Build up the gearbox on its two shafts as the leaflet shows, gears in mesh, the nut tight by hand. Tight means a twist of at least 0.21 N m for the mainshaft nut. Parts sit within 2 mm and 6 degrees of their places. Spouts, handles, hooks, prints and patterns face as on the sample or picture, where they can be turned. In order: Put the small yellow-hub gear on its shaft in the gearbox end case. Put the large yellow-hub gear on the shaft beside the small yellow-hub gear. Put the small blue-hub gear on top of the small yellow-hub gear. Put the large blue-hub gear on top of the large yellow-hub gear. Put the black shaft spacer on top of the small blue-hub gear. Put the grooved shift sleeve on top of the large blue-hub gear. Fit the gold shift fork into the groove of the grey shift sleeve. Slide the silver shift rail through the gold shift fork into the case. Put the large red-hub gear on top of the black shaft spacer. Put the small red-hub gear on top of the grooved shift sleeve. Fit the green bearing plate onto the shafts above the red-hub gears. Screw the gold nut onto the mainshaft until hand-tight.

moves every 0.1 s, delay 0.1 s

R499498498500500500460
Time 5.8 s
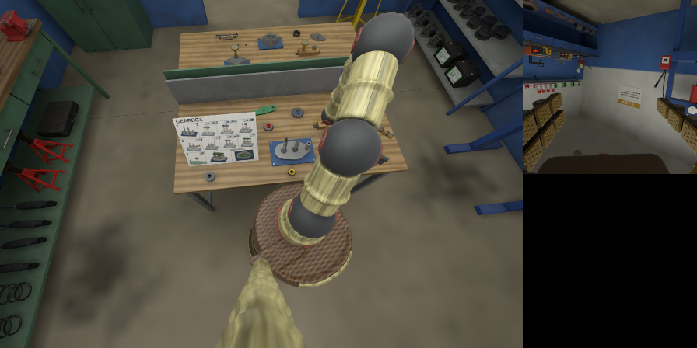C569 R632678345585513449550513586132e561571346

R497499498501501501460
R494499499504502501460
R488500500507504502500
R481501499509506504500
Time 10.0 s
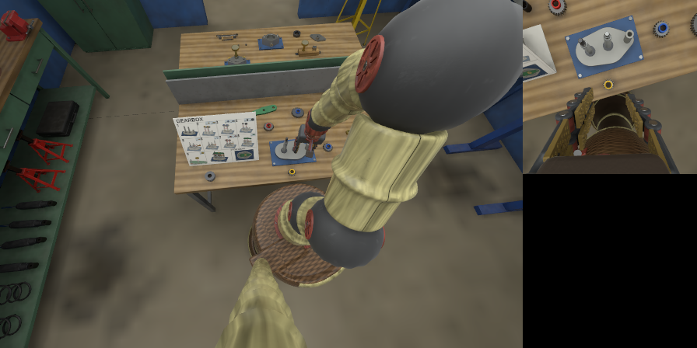C569 R546690353502599517599500486050e537534285

hold
hold
hold
R501502499e500503501
R501507499e500508501
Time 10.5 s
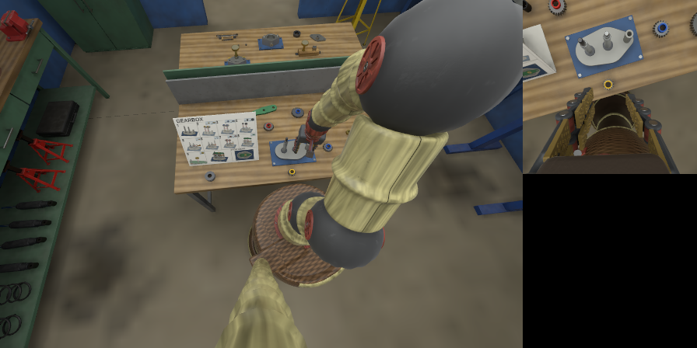C569 R546690352502599517599500486050e537534285

R500512499e500513500
R500516499e500517500
R500520499e500520502
R501524499e501522506
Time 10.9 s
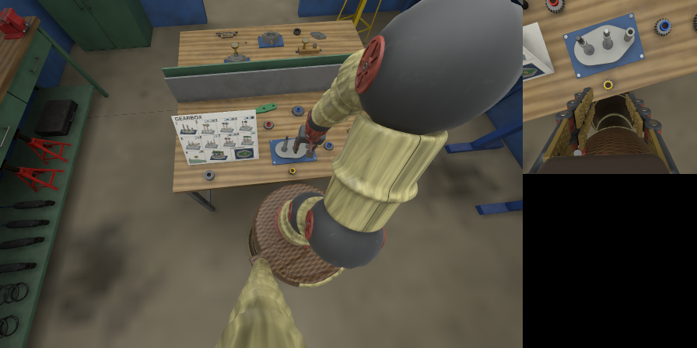C569 R546690352502599517599500486050e537534285

R501524499e501522505
R501520499e500521501
R500518499e500520499
R500518499e500520500
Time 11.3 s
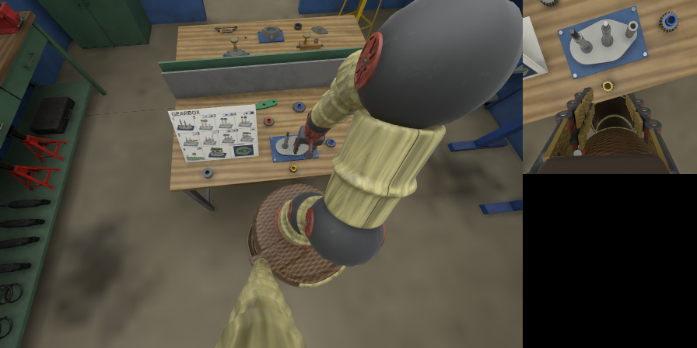C569 R546692352502599517599500486051e537534287

R500520498e500521502
R501519499e500520501
R501519499e500520501
R500518499e500520500
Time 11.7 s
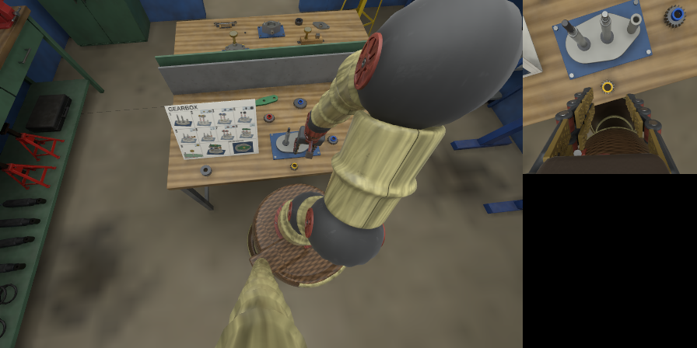C569 R546692352502599517599500486050e537534287

R500517499e500519499
R501518499e500520501
R501518499e500520501
R500519499e500520501
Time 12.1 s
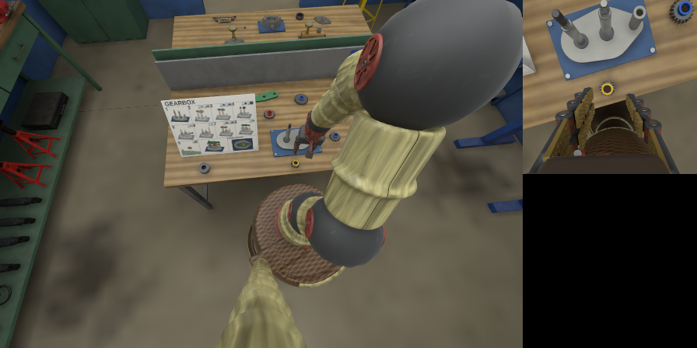C569 R547692353502599517599500486050e537534287

R500518499e500520500
R500518499e500519500
R501517499e500519500
R501517499e500519500
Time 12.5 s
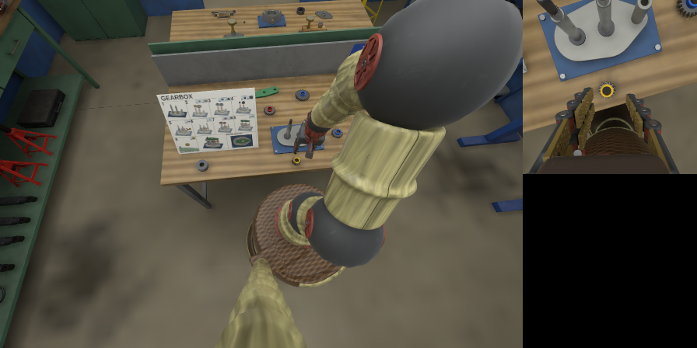C569 R546692352502599517599500486051e537534287

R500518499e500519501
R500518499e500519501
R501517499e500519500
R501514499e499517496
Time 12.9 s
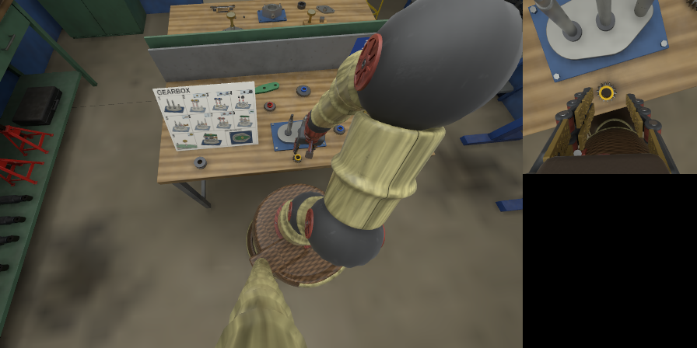C569 R546692352502599517599500486050e537534287

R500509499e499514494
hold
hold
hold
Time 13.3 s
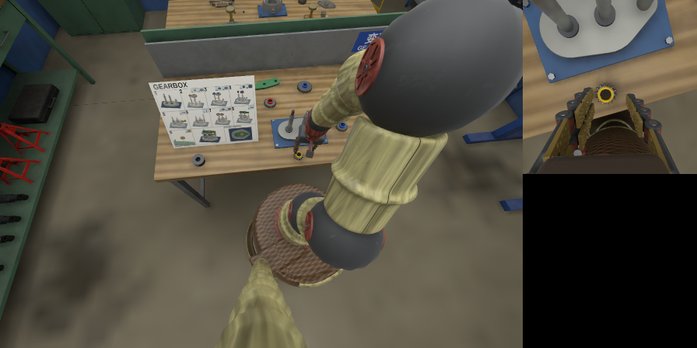C569 R546690352502599517599500486051e537534285

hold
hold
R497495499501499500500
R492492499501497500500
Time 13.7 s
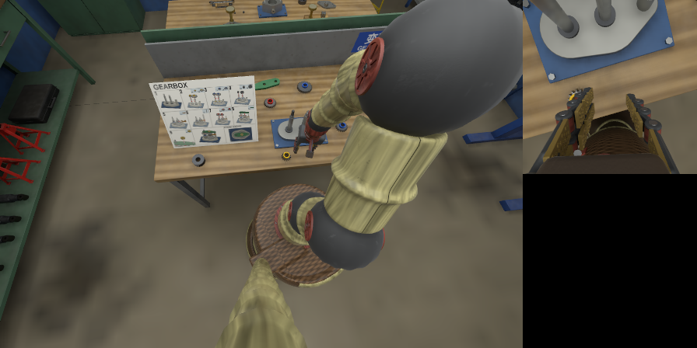C569 R546690352502599517599500486050e537534285

R482497499500494500500
R473506499500491500500
R470513500500489500500
R472516500500490500500
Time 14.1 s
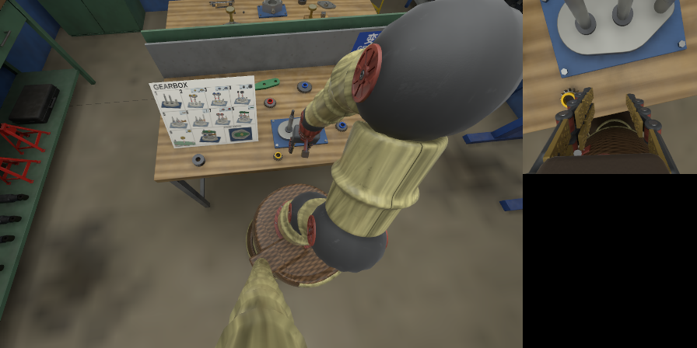C569 R539690353501598518600500495050e535534284

R480516499500493501500
R489513498500495501500
R496511499
R499512499
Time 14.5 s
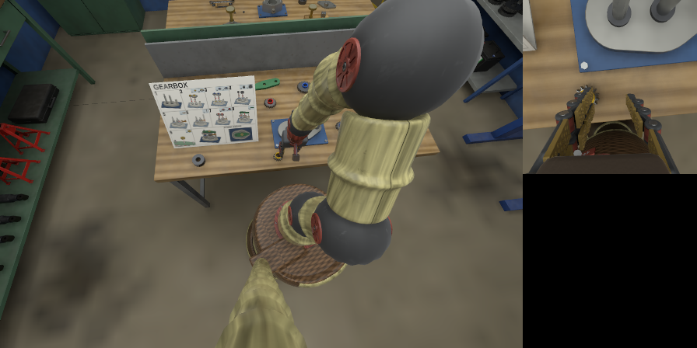C569 R530697352500599517600499506050e534536291

R501512499501500501500
R501511499
R500506499
R501505499
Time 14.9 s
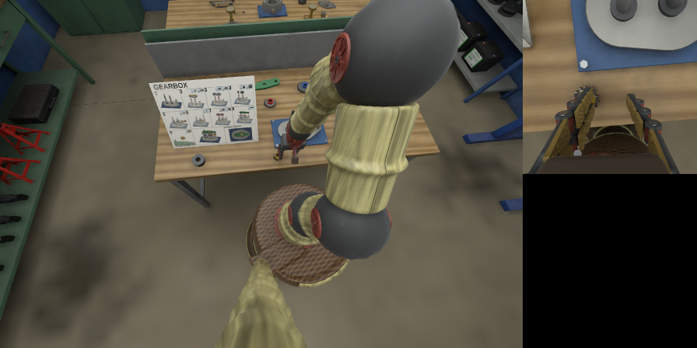C569 R530701352499598518600500507051e533539296

hold
hold
R504499499
R504493499
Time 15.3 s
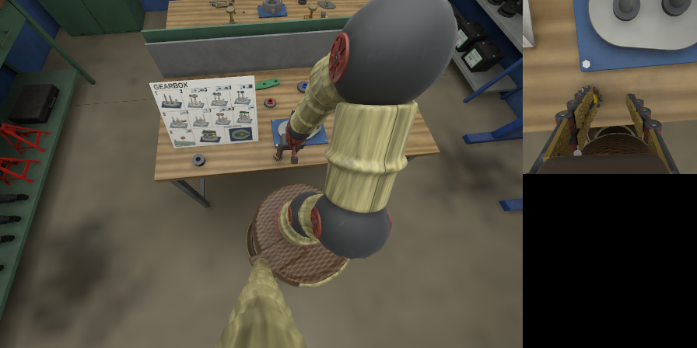C569 R529702353498598518600501507051e533539297

R504485499
R502479499
R501480499
R501485499
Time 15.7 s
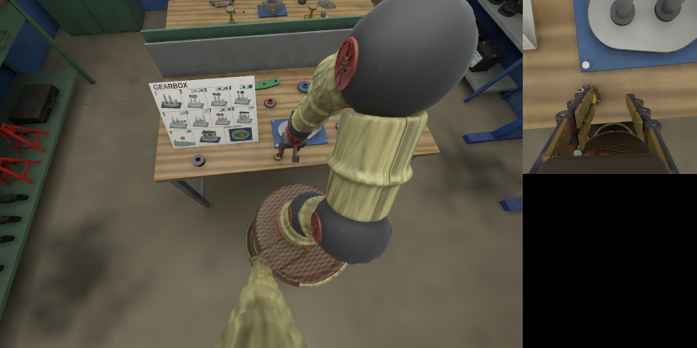C569 R530696352499598518600500507050e534536290

hold
R500497500
hold
hold
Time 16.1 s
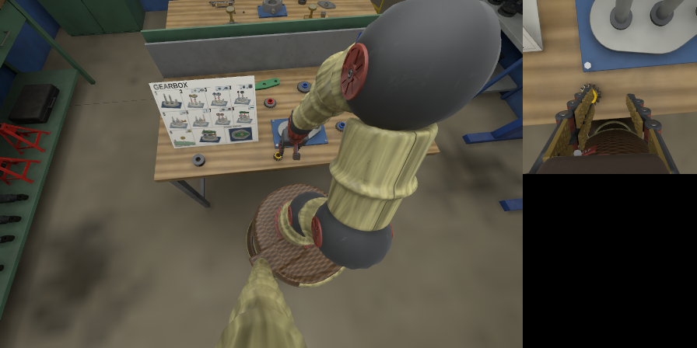C569 R530693352499598518600500507050e534535287

R497494499500499500500
R492491499500497500500
R483499498500494500500
R476510498500492500500
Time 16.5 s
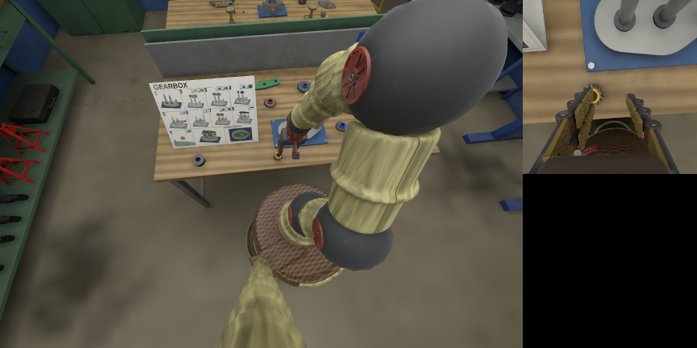C569 R528691352499598518600500509050e534534285

R480515499500493500500
R488514499499496501500
R496513499500498501500
R500512499
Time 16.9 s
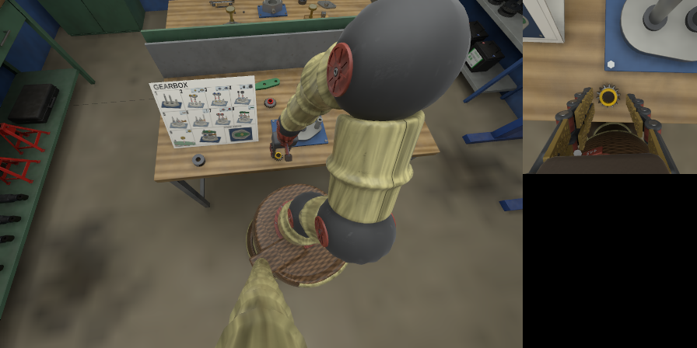C569 R520697352497599517598499518050e531536291

R501512499
R500511499
R500506499
hold
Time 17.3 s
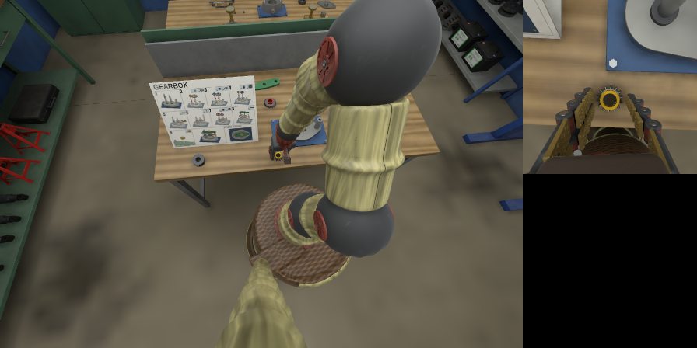C569 R520702352497598517598500519050e530539297

R501498499
hold
hold
hold
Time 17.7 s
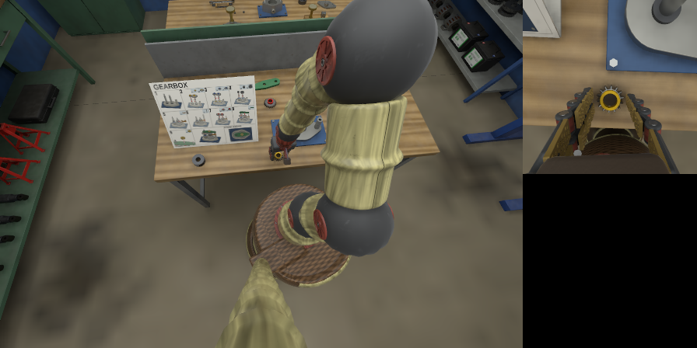C569 R520703352497598517598500519050e530539298

R501499500
R501499501
hold
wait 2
R500498499500500500460
